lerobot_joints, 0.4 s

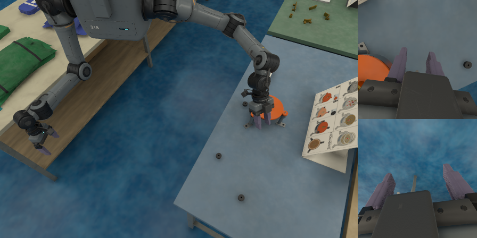R joints 9 -3 14 92 18 -97 53, 483 -325 30, 9 10 -99, -99 -9 -9, 94. L joints -40 52 51 98 -66 -32 91, 317 700 161, 39 28 -88, 58 -82 -1, 39. Torso joints 545. Base. Camera 891 449 1041, -53 -12 -84, -15 99 -5
{"right_j1.pos": 9.2, "right_j2.pos": -2.8, "right_j3.pos": 14.1, "right_j4.pos": 91.6, "right_j5.pos": 17.6, "right_j6.pos": -96.8, "right_j7.pos": 53.4, "right_grip.pos": 100, "left_j1.pos": -39.9, "left_j2.pos": 52.2, "left_j3.pos": 50.7, "left_j4.pos": 97.8, "left_j5.pos": -65.6, "left_j6.pos": -32.2, "left_j7.pos": 90.9, "left_grip.pos": 42, "t1.pos": 545.4, "forward.pos": 0.0, "left.pos": 0.0, "turn_left.pos": 0.0}

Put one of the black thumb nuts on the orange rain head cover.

{"right_j1.pos": 9.2, "right_j2.pos": -2.8, "right_j3.pos": 14.2, "right_j4.pos": 91.6, "right_j5.pos": 17.6, "right_j6.pos": -96.9, "right_j7.pos": 53.3, "right_grip.pos": 100, "left_j1.pos": -22.8, "left_j2.pos": 59.4, "left_j3.pos": 26.0, "left_j4.pos": 90.6, "left_j5.pos": -56.1, "left_j6.pos": -35.9, "left_j7.pos": 95.3, "left_grip.pos": 45, "t1.pos": 545.2, "forward.pos": -0.2, "left.pos": 0.1, "turn_left.pos": 0.0}
